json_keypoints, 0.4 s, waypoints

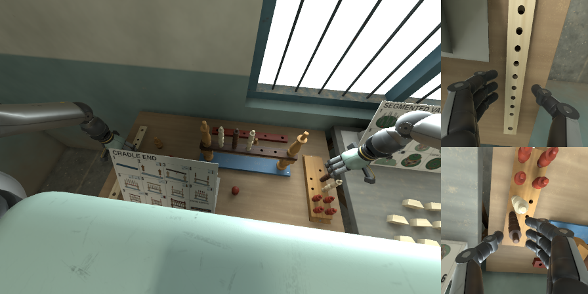R 454 -443 873, -2 7 -100, -25 96 7, 38, tips 0 -29 145, 23 27 147, 0 27 147, -23 27 146. L 443 535 787, 0 -4 -100, -1 100 -4, 58, tips 0 39 145, 23 -37 146, 0 -37 147, -23 -36 147. Base. Head 8 60. Camera 121 9 1543, 49 7 -87, 14 -99 0
{"right": {"points": [456.5, -451.7, 992.6, 461.7, -471.6, 870.8, 446.9, -415.3, 875.0], "thumb": [0.0, -28.7, 144.9], "index": [23.0, 26.9, 146.6], "middle": [0.0, 27.5, 146.5], "ring": [-23.0, 26.8, 146.3]}, "left": {"points": [442.5, 539.3, 907.1, 442.4, 573.7, 785.6, 443.2, 495.4, 788.7], "thumb": [0.0, 39.2, 145.0], "index": [23.0, -36.9, 146.4], "middle": [0.0, -37.0, 146.9], "ring": [-23.0, -36.4, 146.7]}, "base": [0.0, 0.0, 0.000], "head": [0.136, 1.048]}

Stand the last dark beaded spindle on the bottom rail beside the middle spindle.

{"right": {"points": [456.3, -451.7, 992.9, 459.7, -463.9, 871.7, 448.9, -422.8, 874.8], "thumb": [0.0, -19.7, 144.9], "index": [23.0, 19.9, 145.6], "middle": [0.0, 20.5, 145.5], "ring": [-23.0, 19.3, 145.5]}, "left": {"points": [442.2, 539.2, 907.3, 442.2, 573.6, 785.8, 443.0, 495.3, 788.9], "thumb": [0.0, 39.3, 145.0], "index": [23.0, -37.0, 146.4], "middle": [0.0, -37.3, 147.0], "ring": [-23.0, -37.2, 146.4]}, "base": [0.1, 0.0, 0.000]}
